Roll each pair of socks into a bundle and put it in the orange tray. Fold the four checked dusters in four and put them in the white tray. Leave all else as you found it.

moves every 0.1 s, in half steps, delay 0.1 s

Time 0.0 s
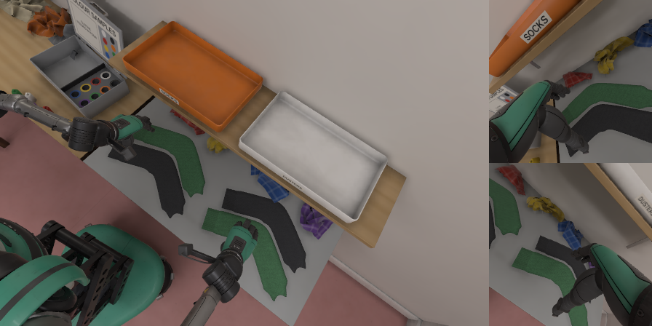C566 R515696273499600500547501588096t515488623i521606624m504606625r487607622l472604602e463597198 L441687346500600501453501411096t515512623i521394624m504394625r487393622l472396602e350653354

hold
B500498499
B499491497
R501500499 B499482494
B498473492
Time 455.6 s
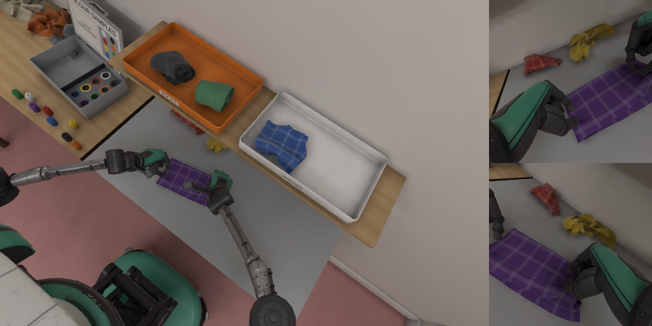C566 R496733326472596502529506596003t515534624i515560626m506544574r490540566l478539560e534657227 L454732341522596482453495412003t515466624i516440626m506456574r490460566l479461560e348689306

hold
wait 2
R502500499
hold
hold
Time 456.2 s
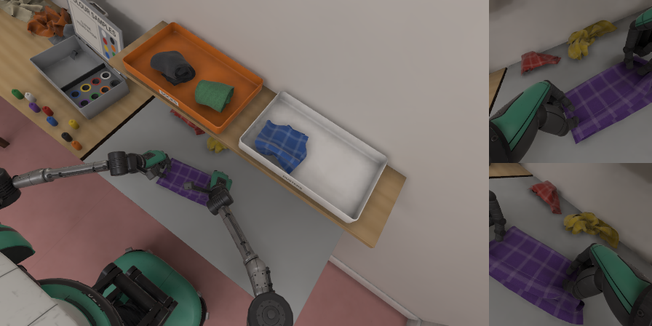C566 R496736327472596502529506595003t515534624i515560626m506544574r490540566l478539560e533659228 L455736341522596482453494412003t515466624i516440626m506456574r490460566l479461560e349691306

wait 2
R500502500 L500500500
R500508500 L500504500
R500510500 L500508500
R500510500 L499510498
R500512500 L499510498
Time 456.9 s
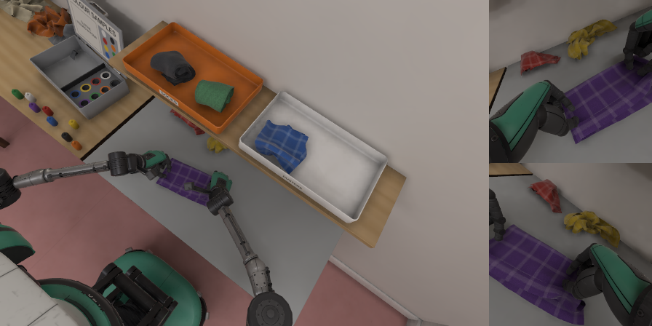C566 R496737327472596502529506595003t515534624i515560626m506544574r490540566l478539560e533660228 L455737341522596482453494412003t515466624i516440626m506456574r490460566l479461560e349691306

R500512500 L500510500
R500510500 L500508500
R500508500 L500508500
hold
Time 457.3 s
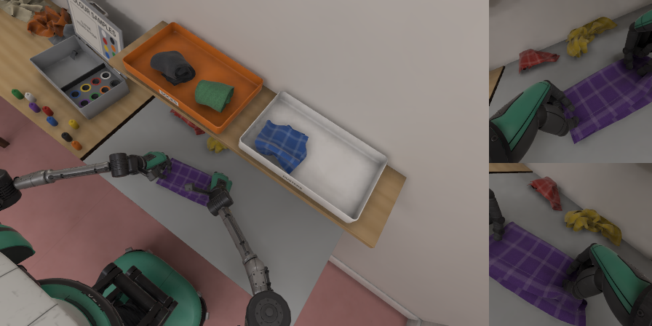C566 R496740327472596502529506595003t515534624i515560626m506544574r490540566l478539560e532661228 L455739341522596482453494412003t515466624i516440626m506456574r490460566l479461560e349692305

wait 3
R499500498
hold
hold
Ri500501499 Li499499500
R498502501
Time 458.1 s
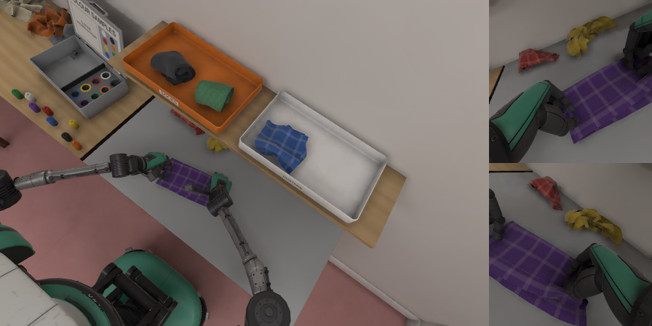C566 R496740327472596502529506595003t515534624i516560626m506544575r490540566l478539560e532661228 L455739341522596482453495412003t515466624i516440626m506456574r490460566l479461560e349692305

hold
Ri499502500
R499502498t501506498i501496499m500500499r500500499l501500499 L500502500
Rt502514496i502488497m500500497r500500497l501500497
Rt502521492i503481493
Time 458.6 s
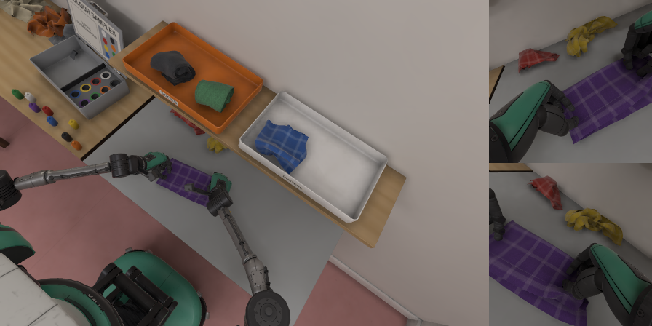C566 R495741327472596502529506595002t515535624i516560624m506544575r490540566l479539560e532662228 L455739341522596482453495412003t515466624i516440625m506456574r490460566l479461560e349692305

Rm500500497r500500497l501500497
Rt501510496i502491496m500500497r500500497l501500497 Li499498500
Rt501506498i501494498l500500498 Lt500502500i499496500
R499498498t500497501i499503501r500500499 L498500497t500508500i499490499
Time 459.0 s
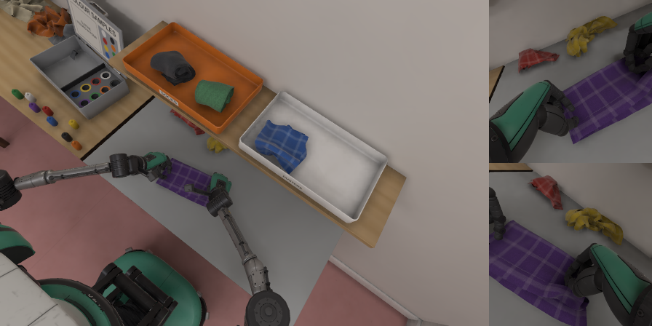C566 R495741327472596502529506595000t515543621i517553623m506544571r490540562l479539556e532662228 L455740341522596482453495412003t515466624i516440625m506456574r490460566l479461560e349692305

R498498497502500499500t499474505i497525505m500500502r500500502l500500502 L497500495t500513500i499483499
R498500494t499455504i497543503m500499504r500500504 L497502495502500499500t500516500i499476499
R500502493t500458501i498544500r500500504 L498500494t500518500i500473498
R500508493500500500500t501474498i501537495m500500502l500500502 L498500494t500518500i500472497
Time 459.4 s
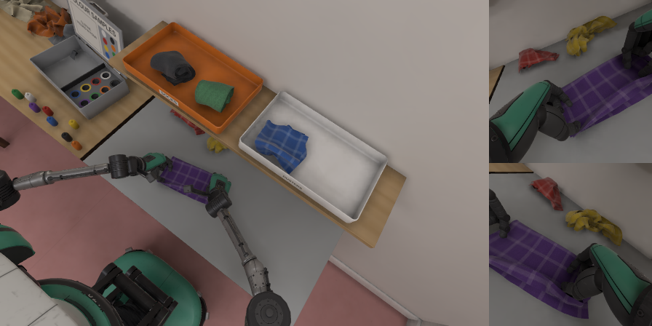C566 R495740326473596503529505596010t515529625i515564626m506544571r490540562l479539556e533662228 L454740340522596483453495412018t515476624i515429624m507456574r490460566l479461560e348692305

R498506494i502522494m500501501r500500502 L499502496t500520500i501473496
R498502494500500500500t500496499i502513495l500500502 L498502497t500514500i500490501
R500500493i501505498 L497500495502500499500i500504504
R497500492503500500500i500494502 L497500492i500510504
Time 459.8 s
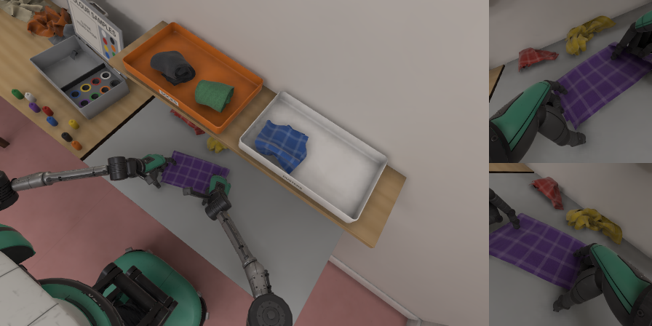C566 R495741325473596504529504596068t515494625i516611622m506544574r490540566l479539559e533662226 L454740339522596483453495412062t515501624i515392621m506456574r490460566l479461560e348692304

R497502492i499489504 L497500492i500509503
R498502494 L497502492500500500500i500507501
R498502494i499494502 L498504494i500506501
R497504492i499495502 L497502495500500500500i500505501
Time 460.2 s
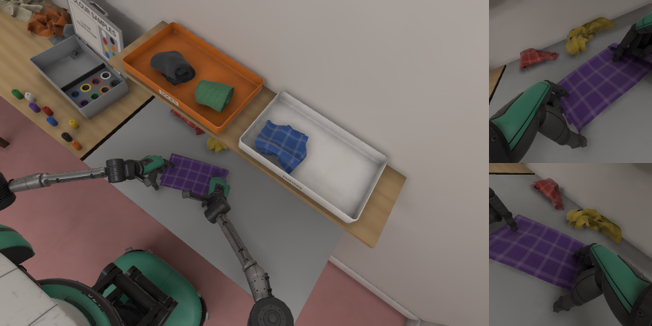C566 R494741323473596505529503596066t515493624i516604624m506544574r490540566l479539559e534663225 L453740337523596484453497412060t515504624i515401625m506456574r490460566l479461560e346691303

R497504492502500499500i499495502 L495502493
R497504492i499494502 L497502492500500500500
R497504492i499495501 L497502492
R497504492i500495501 L497502492500500500500
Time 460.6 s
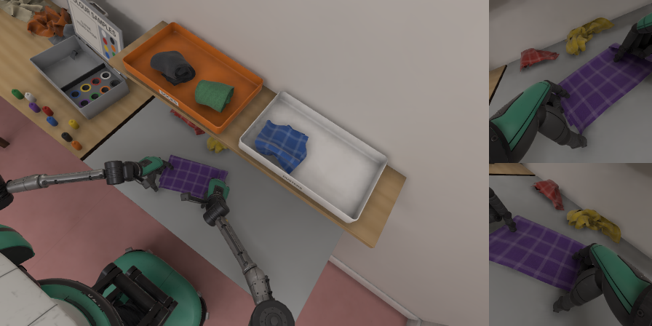C566 R494741322473596507529501596065t515493624i515602625m506544574r490540566l479539559e535663223 L452740336524596485453498412059t515504624i515404626m506456574r490460566l479461560e345691303

R499504491 L498502494i499502500
R499504491500500500500 L497502495
R499506491i499502499 L495502493
R499504491i499504499 L495502493i500501500
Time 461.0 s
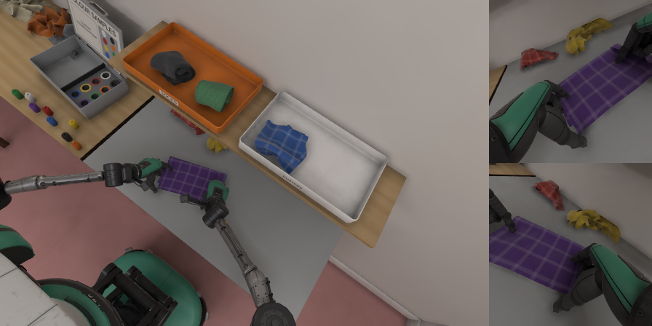C566 R493740321474596508529500596061t515493624i515595627m506544574r490540566l479539559e535664222 L452740335524596486453498412058t515504624i515404626m506456574r490460566l479461560e344691302

R497504492i499505498 L498502494i500501500
R497504492i499504498 L498502494i500501500
R497504492i500503498 L498500494
R499504491i500503498 L497500495
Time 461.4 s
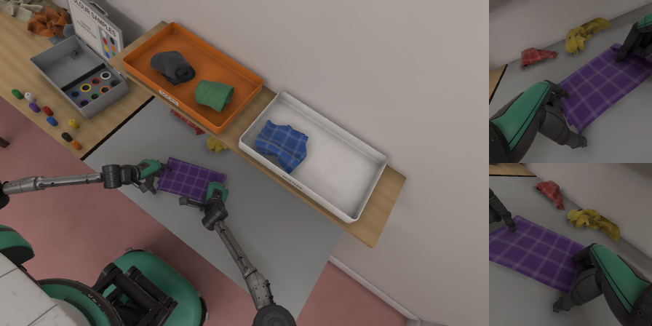C566 R493741319474596508529500596063t515493624i515598626m506544574r490540566l479539559e536664221 L451740334524596486453499412059t515504624i515403625m506456574r490460566l479461560e343690302

R500504493i500504498 L497502495i500501500
R500504493i500505497 L497502495
R497502492i499506497
R498502494i499507497
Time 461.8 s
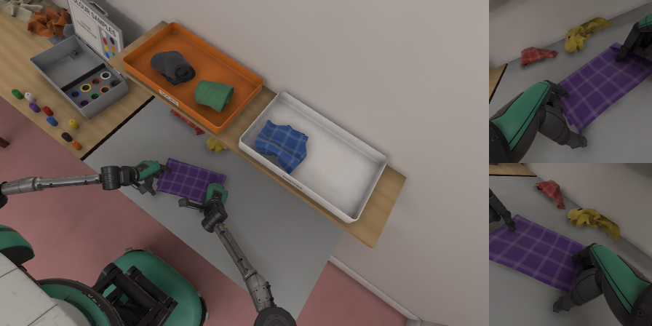C566 R493741318473596508529500596064t515493624i515600625m506544574r490540566l479539559e536664220 L450740333524596485453498412059t515504624i515402625m506456574r490460566l479461560e343690302

Ri499507496
Ri500506496
R500502500i500506496
R500502500i500506497 Li499502501
Ri499505497
Ri499505497
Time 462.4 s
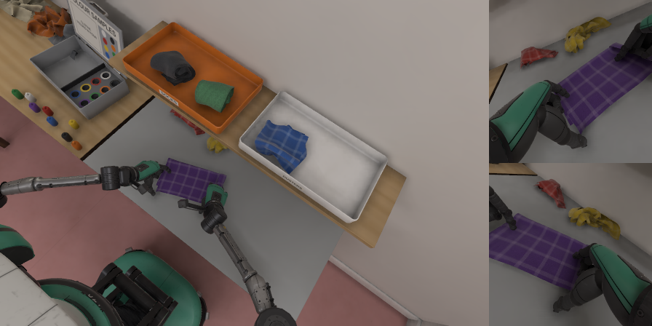C566 R492741317473596507529501596066t515493624i515605624m506544574r490540566l479539559e536664220 L450740333524596485453498412059t515504624i515402625m506456574r490460566l479461560e343690302

Ri499505497
Rt500501500i500504498 L500500500t500498500i500502500
R500488500499494496500t500507500i500494501 L498488501502502503500t500493500i500507500
R500470500500488493500t500512500i500488502 L493472505505508504500t500488500i500511500
R498462501499480491500t500511500i500488501 L490462510507514503500t500489500i500510500
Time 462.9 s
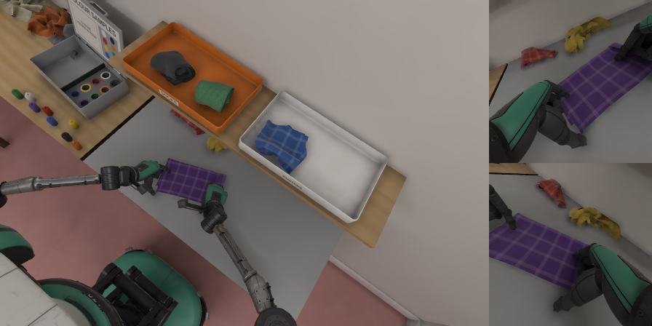C566 R492740317475596507527501596063t515495625i515604624m506544574r490540566l479539559e536663220 L450739333523596486453499412055t515501625i515405626m506456574r490460566l479461560e343690302

R497464502500472490500t500510500i500491500 L485464513507520503500t500489500i500510500
R497470502503470490500t500505500i500491500 L483470514508522501500t500489500i500510500
R498474501503470490500t500505500i500489500 L481474515508524501500t500490500i500511500
R498478501503470490500t500504500e499468506 L481476515507524503500t500491500i500512500
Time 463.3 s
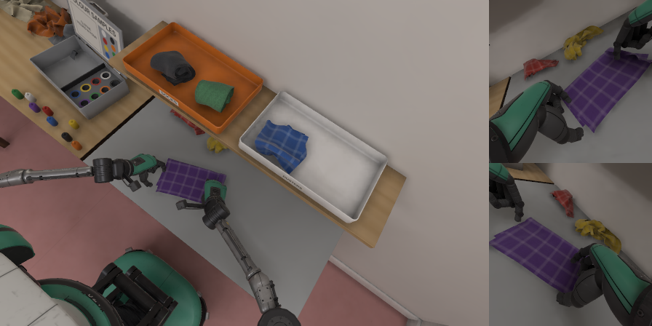C566 R492734317480598503512499599045t515508625i515591626m506544574r490540566l479539559e537657220 L447732335520597488443502418037t515489625i515417626m506456574r490460566l479461560e339682304

R500476503503468490500i500498500 L481478515507522503500t500492500i500506500
R498476501501468492500t500498500i500500499 L481478515507522503500t500498500i500504500
R498478501500470490500t500504499i501493499r500500499 L481478515507524503500t500497500
R498480501502470489500t500499500i500499500r499500500 L483480514507524503500t501497499i501507499r500500499l500500499
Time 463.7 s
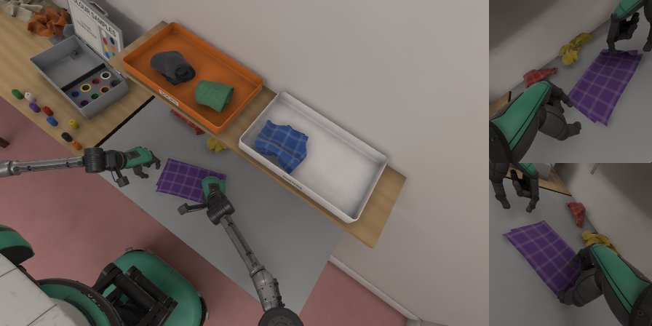C566 R492728318487599501485497599036t515512625i515582626m506544574r490540566l479539559e537651222 L443727339516598491428505431019t515477625i515429626m506457574r490460566l479461560e335674306

R498482501503468490500t500503500i500496500 L483482514507522503500t500498500i500501500r500499500l501500500
R497486502504468492500t499500500i500502500 L484482516508522501500r500499500
R495490503504470492500t500501500 L484484516507522500500r500500501
R493492505504470492500 L486488515506522501500
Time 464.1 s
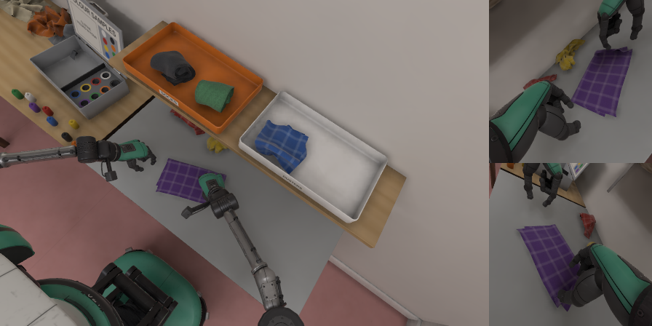C566 R492724318494600502463496593033t515513625i515578625m506544574r490540566l479539559e537649222 L439723342513599494417508445016t515476624i515432626m506457574r490459566l479461560e332667306

R493492505506468491500 L486488515508522501500
R495492503506468491500r501500500 L486488515508522501500
R494494502505468494500 L486488515508522501500
R493494505505470494500e496508508 L486488515508522501500
